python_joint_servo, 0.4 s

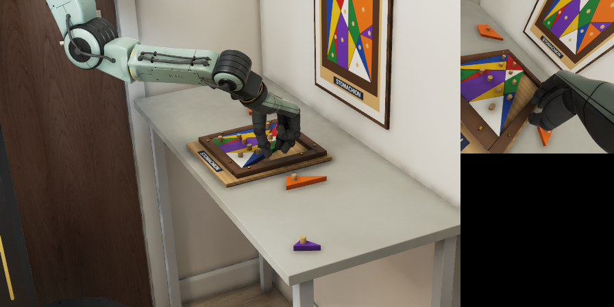R joints 50 14 76 34 -73 -66, 507 -326 67, 1 1 -100, 98 18 1, 22, tips 19 35 149, 31 77 150, 8 77 150, -14 48 80. Torso joints 802. Base. Camera -303 -1739 834, 40 81 -43, 88 -47 -6
arm.servo_j([0.876, 0.252, 1.322, 0.594, -1.271, -1.144])
arm.gripper.move(0.022)
arm.move_thumb(0.019, 0.035, 0.149)
arm.move_index(0.031, 0.077, 0.150)
arm.move_middle(0.008, 0.077, 0.150)
arm.move_ring(-0.014, 0.048, 0.080)
torso.move(0.802)
base.move(0.000, 0.000, 0.000)

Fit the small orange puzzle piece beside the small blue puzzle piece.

arm.servo_j([0.944, 0.480, 0.953, 0.653, -1.298, -1.435])
arm.move_middle(0.008, 0.076, 0.150)
arm.move_ring(-0.014, 0.048, 0.079)
